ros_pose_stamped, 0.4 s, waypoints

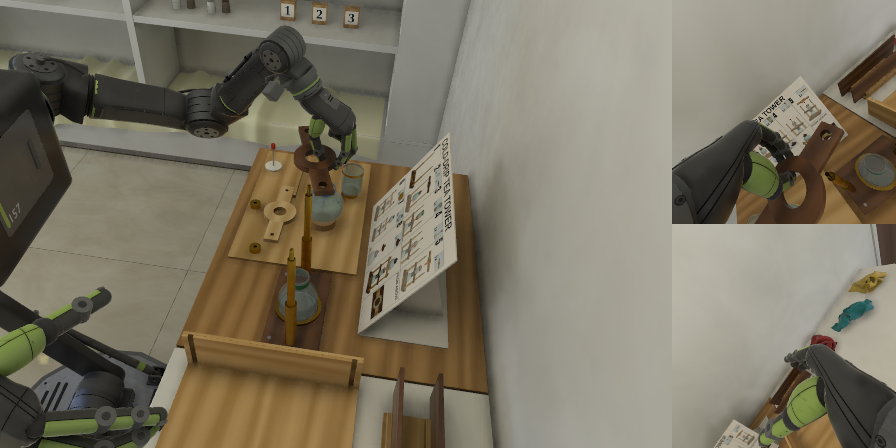R 443 -417 1306, 70 65 -29, 57 -75 -33, 96, tips 15 -12 123, 21 106 124, 4 106 125, -13 107 122, -28 104 102. L 603 167 1107, 0 -2 -100, -98 22 0, 12, tips 15 -31 124, 24 -59 125, 7 -58 125, -10 -43 56, -22 -42 51. Base. Camera 607 -656 1699, 2 73 -68, 100 4 7
right_pose: {position: {x: 0.4426, y: -0.4171, z: 1.3060}, orientation: {x: -0.786, y: -0.158, z: -0.509, w: 0.313}}
right_gripper: {position: 0.0960}
right_thumb: {thumb_x: 0.0149, thumb_y: -0.0120, thumb_z: 0.1231}
right_index: {index_x: 0.0211, index_y: 0.1057, index_z: 0.1242}
right_middle: {middle_x: 0.0039, middle_y: 0.1063, middle_z: 0.1253}
right_ring: {ring_x: -0.0125, ring_y: 0.1067, ring_z: 0.1216}
right_little: {little_x: -0.0282, little_y: 0.1044, little_z: 0.1022}
left_pose: {position: {x: 0.6029, y: 0.1673, z: 1.1066}, orientation: {x: 0.624, y: -0.781, z: 0.007, w: 0.009}}
left_gripper: {position: 0.0124}
left_thumb: {thumb_x: 0.0148, thumb_y: -0.0313, thumb_z: 0.1238}
left_index: {index_x: 0.0236, index_y: -0.0592, index_z: 0.1252}
left_middle: {middle_x: 0.0067, middle_y: -0.0583, middle_z: 0.1247}
left_ring: {ring_x: -0.0102, ring_y: -0.0429, ring_z: 0.0560}
left_little: {little_x: -0.0219, little_y: -0.0418, little_z: 0.0509}
base: {forward: 0.0000, left: 0.0000, turn_left: 0.000}

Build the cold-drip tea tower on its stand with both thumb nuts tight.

right_pose: {position: {x: 0.4425, y: -0.4168, z: 1.3061}, orientation: {x: -0.786, y: -0.159, z: -0.509, w: 0.313}}
right_index: {index_x: 0.0211, index_y: 0.1056, index_z: 0.1242}
right_ring: {ring_x: -0.0126, ring_y: 0.1067, ring_z: 0.1216}
left_pose: {position: {x: 0.5836, y: 0.0218, z: 1.0997}, orientation: {x: 0.480, y: -0.877, z: 0.012, w: 0.011}}
left_gripper: {position: 0.0000}
left_thumb: {thumb_x: 0.0188, thumb_y: -0.0533, thumb_z: 0.1168}
left_index: {index_x: 0.0217, index_y: -0.0482, index_z: 0.1211}
left_middle: {middle_x: 0.0054, middle_y: -0.0483, middle_z: 0.1199}
left_ring: {ring_x: -0.0106, ring_y: -0.0424, ring_z: 0.0556}
left_little: {little_x: -0.0215, little_y: -0.0418, little_z: 0.0508}
base: {forward: 0.0000, left: 0.0002, turn_left: 0.000}
